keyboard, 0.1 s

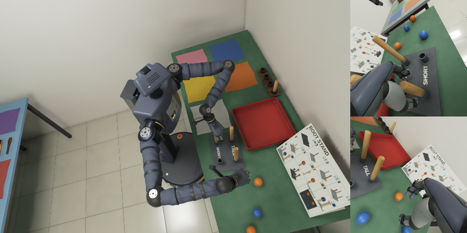R 70 1237 331, 0 100 0, 81 0 59, 45, tips 15 17 124, 24 77 125, 6 77 125, -10 40 66, -21 39 60. L -23 1382 652, 1 100 0, -55 0 84, 45, tips 15 -17 124, 24 -76 125, 6 -76 125, -10 -40 66, -22 -39 59. Base. Camera 1489, -18 84 51, 98 21 0

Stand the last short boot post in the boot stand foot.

R> x1 L> r18
